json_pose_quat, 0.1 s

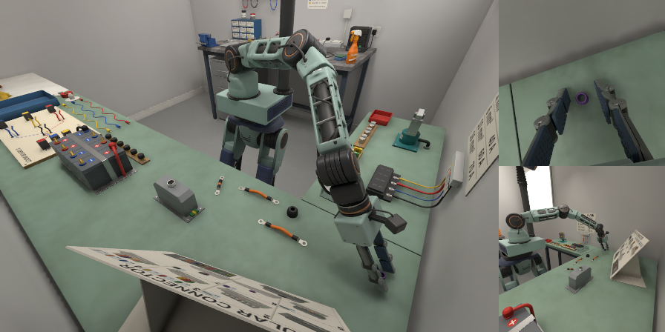R 410 698 882, 3 55 -83, 100 -7 -1, 42. Base. Camera 779 624 1406, -60 -50 -62, -61 79 -4
{"arm": {"position": [0.410, 0.698, 0.882], "rotation": [0.200, -0.701, -0.652, -0.209], "gripper": 0.042}, "base": [0.000, 0.000, 0.000]}

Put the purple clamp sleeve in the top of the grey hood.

{"arm": {"gripper": 0.009}}
